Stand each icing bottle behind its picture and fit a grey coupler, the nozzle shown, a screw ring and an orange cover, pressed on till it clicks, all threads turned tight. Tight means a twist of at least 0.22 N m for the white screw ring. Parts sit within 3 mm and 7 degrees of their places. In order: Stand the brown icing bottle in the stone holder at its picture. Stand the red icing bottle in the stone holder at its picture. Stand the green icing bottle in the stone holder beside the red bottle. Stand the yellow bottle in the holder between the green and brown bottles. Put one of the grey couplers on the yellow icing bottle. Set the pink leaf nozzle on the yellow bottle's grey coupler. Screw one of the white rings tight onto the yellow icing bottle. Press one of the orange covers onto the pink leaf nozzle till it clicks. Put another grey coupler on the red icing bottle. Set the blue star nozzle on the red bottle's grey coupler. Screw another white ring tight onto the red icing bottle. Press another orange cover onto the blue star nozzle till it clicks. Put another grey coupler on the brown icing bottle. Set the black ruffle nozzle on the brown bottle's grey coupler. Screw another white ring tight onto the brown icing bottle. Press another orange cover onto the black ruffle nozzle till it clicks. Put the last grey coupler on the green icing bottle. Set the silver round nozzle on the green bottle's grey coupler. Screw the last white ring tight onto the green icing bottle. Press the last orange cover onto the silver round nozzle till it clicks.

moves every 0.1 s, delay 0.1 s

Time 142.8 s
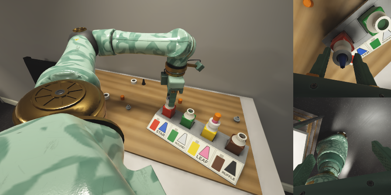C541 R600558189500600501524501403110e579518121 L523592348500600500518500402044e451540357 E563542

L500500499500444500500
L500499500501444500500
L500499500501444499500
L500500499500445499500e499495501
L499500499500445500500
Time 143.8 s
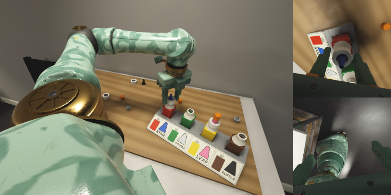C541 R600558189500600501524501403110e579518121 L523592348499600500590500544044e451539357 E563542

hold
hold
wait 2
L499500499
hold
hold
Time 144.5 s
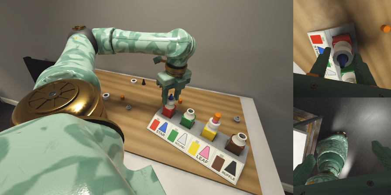C541 R600558189500600501524501403110e579518121 L522592348500600500589500545044e450539357 E563542

hold
L500500500500500500483
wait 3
L499500500500500500492
hold
hold
L500500500500523500500
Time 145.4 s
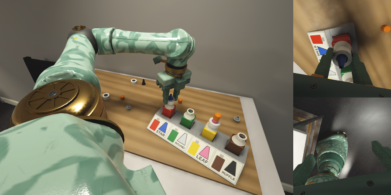C541 R600558189500600501524501403110e579518121 L522592348500600500589500545034e450539357 E563542

L500500500499546500500
L500500500499555500500
L499500500500555500500
L499500500500556500500
L499500500499556500500
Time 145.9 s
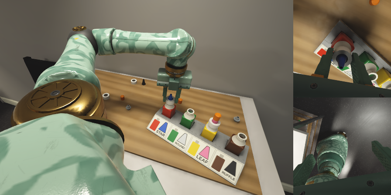C541 R600558189500600501524501403110e579518121 L523593348500600500593500462034e450539357 E563542

L499500500499555501500
L499500499500555501500
L499500499500556501500
L499500500500556501500
L499500500500556501500
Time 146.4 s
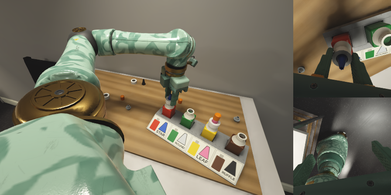C541 R600558189500600501524501403110e579518121 L523593348500600500515500401034e450540357 E563542

L499500500499556501500
L499500500499556501500
L499500500499556500500
L499500499500555500500e499496501
L498500499500555501500
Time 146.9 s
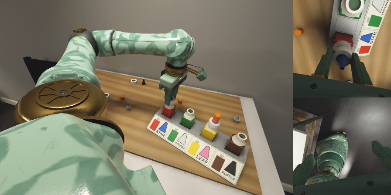C541 R600558189500600501524501403110e579518121 L523593348501600500422501437034e450540357 E563542

L498500499499556502500
L499500500499556501500
L499500500499555501500
L498500500500555501500
L498500500500555501500
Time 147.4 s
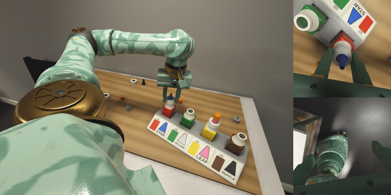C541 R600558189500600501524501403110e579518121 L523593348501600500406501535034e450540357 E563542

L498500500500556501500
L498500500500556502500
L499500500501556501500
L499500501501556501500
L499500501500555501500
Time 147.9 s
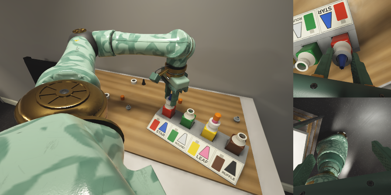C541 R600558189500600501524501403110e579518121 L523593348500600500483500598034e450541357 E563542

L499500501500555501500
L500499501500552500500
L500499500500533500500
hold
hold
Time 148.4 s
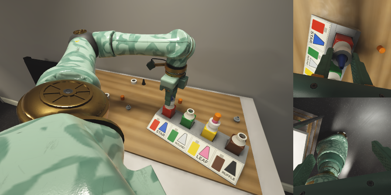C541 R600558189500600501524501403110e579518121 L523593348500600500559500581034e450542357 E563542

hold
L499500500500500500510
hold
hold
hold
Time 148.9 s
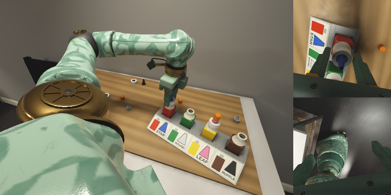C541 R600558189500600501524501403110e579518121 L522593348500600500559500581044e450542357 E563542

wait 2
L500499500500477500500
L500499500501454500500
L500500500501445500500
L499500499500445500500
L499499500500444499500
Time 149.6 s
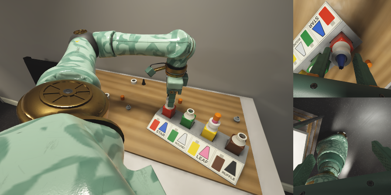C541 R600558189500600501524501403110e579518121 L522593348500600500489500599044e450541357 E563542

L500499500501444500500
L500500500501444500500
L500500500501445500500e500496501
L500499500500445500500
L500499499500444499500
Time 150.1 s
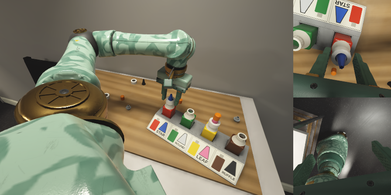C541 R600558189500600501524501403110e579518121 L523593348500600500409500541044e450540357 E563542

L499500499500445500500
L499500500501445500500
L500500500501444500500
L500500500500445500500
L500499500500444500500
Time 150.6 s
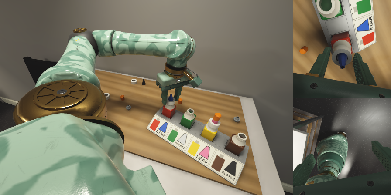C541 R600558189500600501524501403110e579518121 L523593348500600500418500442044e450540357 E563542

L499499500500444500500
L499500499501445500500
L500500499501445500500
L500499500500445499500
L500499500500444499500
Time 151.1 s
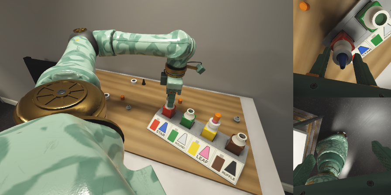C541 R600558189500600501524501403110e579518121 L523593348500600500508500400044e450540357 E563542

L500499500500444500500
L500500500500445500500
L500500500501444500500e500497501
L499500500501444500500
L499499499500445499500
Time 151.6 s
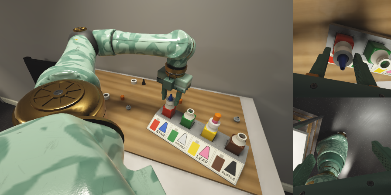C541 R600558189500600501524501403110e579518121 L523593348500600500590500457044e451540357 E563542

L499500499500444499500
L500500500500444500500
L500499500500448500500
L500499500500468500500
L500499500500489500500
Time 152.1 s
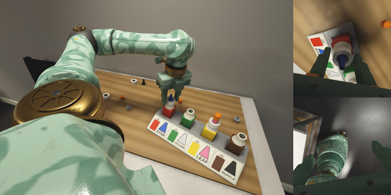C541 R600558189500600501524501403110e579518121 L523593348500600500590500544044e450540357 E563542

hold
hold
L499500499500500500483
hold
hold
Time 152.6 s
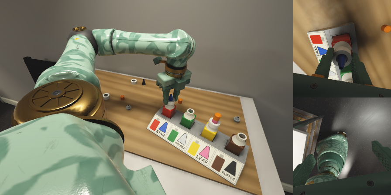C541 R600558189500600501524501403110e579518121 L523593348500600500589500545034e450540357 E563542

L500500500
L500500500500500500492
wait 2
L499500500500523500500
L499500500500546500500
L499500500500555500500
L499500500500556500500
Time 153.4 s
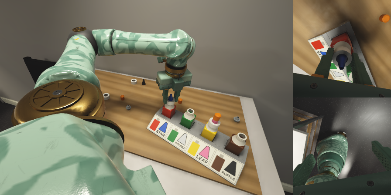C541 R600558189500600501524501403110e579518121 L523593348500600500600500503034e450540357 E563542

L499500499500556501500
L499500499499555501500
L499500500499556501500e501498501
L499500500499556501500
L499500500500556501500
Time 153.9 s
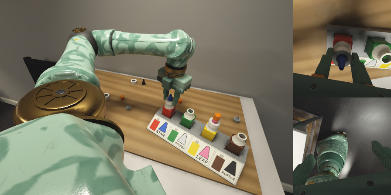C541 R600558189500600501524501403110e579518121 L523593348500600500553500415034e450540357 E563542

L499500500500556501500
L498500500500555501500
L498500500500555501500
L499500500500556501500
L499501500500556501500
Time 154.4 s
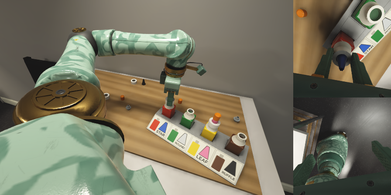C541 R600558189500600501524501403110e579518121 L523593348501600500455501411034e450540357 E563542

L499501500500556501500
L498501500500555501500
L498501500499556502500
L498501500500556502500
L498501500500555502500
